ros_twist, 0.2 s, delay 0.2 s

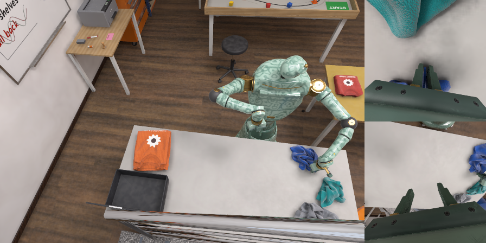R 439 -158 343, 21 8 -97, -33 94 0, 60. L 516 320 20, -1 1 -100, 33 -94 -1, 12. Base. Camera 1248 -392 1766, -51 -16 -85, -16 98 -9

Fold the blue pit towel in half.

right_twist: {linear: {x: 0.000, y: 0.000, z: 0.000}, angular: {x: 0.00, y: 0.00, z: 0.00}}
right_gripper: {position: 0.060}
left_twist: {linear: {x: 0.001, y: 0.002, z: 0.002}, angular: {x: 0.00, y: 0.00, z: 0.00}}
left_gripper: {position: 0.002}
cmd_vel: {linear: {x: 0.000, y: 0.000}, angular: {z: 0.00}}
